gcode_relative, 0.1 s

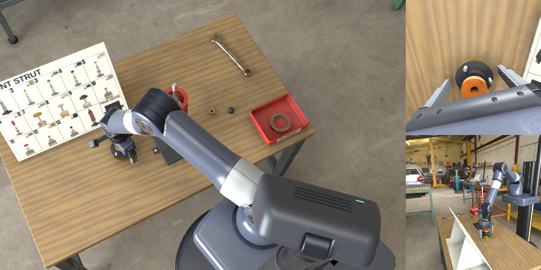R 574 142 25, 0 0 -100, 100 7 0, 110. Base. Camera -39 360 1584, 28 -28 -92, -64 -77 4

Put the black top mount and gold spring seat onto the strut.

G91 G1 X-0.3 Y-0.2 Z-2.1
